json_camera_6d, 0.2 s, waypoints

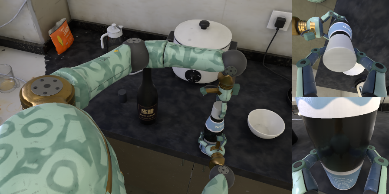R 216 123 837, 4 -57 82, 100 2 -4, 49, tips 0 -28 95, 0 31 97. L 216 39 748, 1 71 71, 3 -71 71, 31, tips 0 20 94, 0 -22 95. Camera 763, -1 -71 -71
{"right": {"position": [0.216, 0.123, 0.837], "rotation": [-0.007, -0.820, -0.572, 0.999, 0.018, -0.038], "gripper": 0.049, "thumb": [0.000, -0.028, 0.095], "index": [0.000, 0.031, 0.097]}, "left": {"position": [0.216, 0.039, 0.748], "rotation": [-0.999, -0.013, 0.032, 0.032, -0.705, 0.708], "gripper": 0.031, "thumb": [0.000, 0.020, 0.094], "index": [0.000, -0.022, 0.095]}}

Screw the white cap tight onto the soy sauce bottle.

{"right": {"position": [0.217, 0.123, 0.837], "rotation": [-0.004, -0.820, -0.573, 0.999, 0.020, -0.036], "gripper": 0.034, "thumb": [0.000, 0.009, 0.079], "index": [0.000, -0.022, 0.056]}, "left": {"position": [0.215, 0.039, 0.749], "rotation": [-0.872, -0.335, 0.357, 0.490, -0.623, 0.610], "gripper": 0.016, "thumb": [0.000, -0.015, 0.072], "index": [0.000, 0.025, 0.053]}}
